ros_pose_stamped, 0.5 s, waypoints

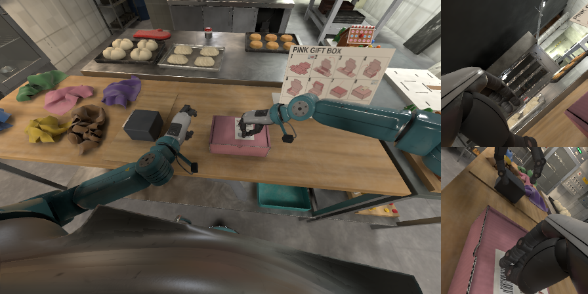R 495 -13 93, 4 17 -98, 23 96 18, 0, tips 12 43 120, 24 49 125, 3 51 126. L 458 183 148, 71 -1 -70, -70 0 -71, 50, tips 15 -14 124, 21 -79 125, 4 -79 125. Base. Camera 124 14 541, 54 11 -83, 19 -98 0
right_pose: {position: {x: 0.4948, y: -0.0128, z: 0.0933}, orientation: {x: 0.118, y: 0.989, z: 0.087, w: 0.012}}
right_gripper: {position: 0.0000}
right_thumb: {thumb_x: 0.0124, thumb_y: 0.0427, thumb_z: 0.1203}
right_index: {index_x: 0.0241, index_y: 0.0489, index_z: 0.1253}
right_middle: {middle_x: 0.0031, middle_y: 0.0508, middle_z: 0.1257}
left_pose: {position: {x: 0.4584, y: 0.1835, z: 0.1481}, orientation: {x: -0.650, y: 0.655, z: -0.275, w: 0.271}}
left_gripper: {position: 0.0501}
left_thumb: {thumb_x: 0.0147, thumb_y: -0.0141, thumb_z: 0.1244}
left_index: {index_x: 0.0212, index_y: -0.0792, index_z: 0.1253}
left_middle: {middle_x: 0.0043, middle_y: -0.0793, middle_z: 0.1255}
base: {forward: 0.0000, left: 0.0000, turn_left: 0.000}

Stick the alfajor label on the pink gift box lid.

right_pose: {position: {x: 0.4938, y: -0.0122, z: 0.0772}, orientation: {x: 0.118, y: 0.989, z: 0.088, w: 0.011}}
right_thumb: {thumb_x: 0.0113, thumb_y: 0.0464, thumb_z: 0.1195}
right_index: {index_x: 0.0223, index_y: 0.0457, index_z: 0.1239}
right_middle: {middle_x: 0.0034, middle_y: 0.0487, middle_z: 0.1246}
left_pose: {position: {x: 0.4584, y: 0.1835, z: 0.1479}, orientation: {x: -0.650, y: 0.655, z: -0.274, w: 0.271}}
left_gripper: {position: 0.0507}
left_thumb: {thumb_x: 0.0148, thumb_y: -0.0139, thumb_z: 0.1244}
left_index: {index_x: 0.0212, index_y: -0.0796, index_z: 0.1252}
left_middle: {middle_x: 0.0044, middle_y: -0.0799, middle_z: 0.1254}
base: {forward: 0.0000, left: 0.0002, turn_left: 0.000}
